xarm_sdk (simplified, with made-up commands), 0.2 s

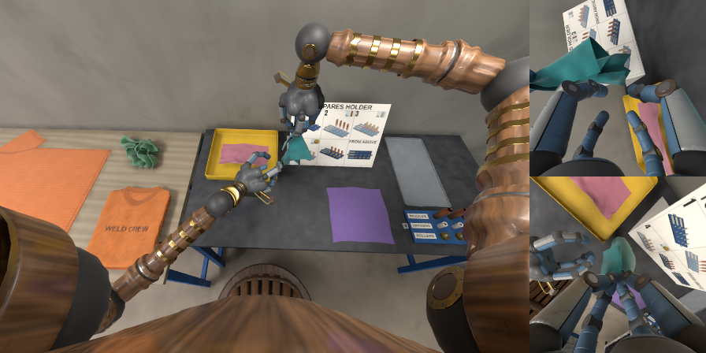R 616 -91 320, 0 0 -100, -4 -100 0, 0, tips 0 -9 179, 9 2 180, -4 9 181, -12 -1 179. L 563 -6 164, 75 -56 -34, -61 -41 -68, 55, tips 0 37 179, 37 0 179, 0 -37 179, -36 0 179. Base. Camera 104 3 849, 51 2 -86, 3 -100 0
right.set_servo_cartesian([615.6, -91.4, 319.8, -180.0, 0.1, -2.1])
right.set_gripper_position(0)
right.move_thumb(0.0, -8.9, 179.1)
right.move_index(8.7, 1.7, 180.1)
right.move_middle(-4.2, 9.4, 181.1)
right.move_ring(-12.3, -1.1, 179.4)
left.set_servo_cartesian([562.9, -5.5, 164.4, -117.0, -40.6, -108.1])
left.set_gripper_position(239)
left.move_thumb(0.0, 37.4, 179.1)
left.move_index(37.1, 0.2, 178.6)
left.move_middle(0.0, -37.1, 178.7)
left.move_ring(-36.5, 0.4, 178.5)
base.move(0.0, 0.0, 0.0)

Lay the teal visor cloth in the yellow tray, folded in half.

right.set_servo_cartesian([615.8, -91.6, 318.9, -180.0, 0.1, -2.2])
right.move_thumb(0.0, 21.0, 157.1)
right.move_index(-34.3, 0.2, 144.0)
right.move_middle(0.3, -35.8, 144.2)
right.move_ring(28.8, 0.2, 145.5)
left.set_servo_cartesian([566.4, -29.9, 159.9, -113.5, -40.1, -106.9])
left.move_thumb(0.0, 36.7, 179.1)
left.move_index(37.4, 0.2, 178.7)
left.move_middle(0.0, -36.8, 178.8)
left.move_ring(-36.8, 0.4, 178.7)
base.move(0.0, -0.1, 0.0)
